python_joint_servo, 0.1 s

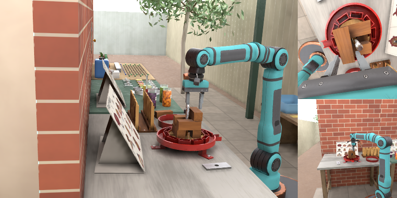R joints -22 -1 94 0 87 116, 604 219 191, 0 -1 -100, 100 -7 0, 49. Camera 1168 1720 594, -22 -95 -23, -98 22 4
arm.servo_j([-0.386, -0.020, 1.633, -0.005, 1.527, 2.031])
arm.gripper.move(0.049)

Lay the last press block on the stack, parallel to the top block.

arm.servo_j([-0.356, -0.028, 1.606, -0.006, 1.564, 1.992])
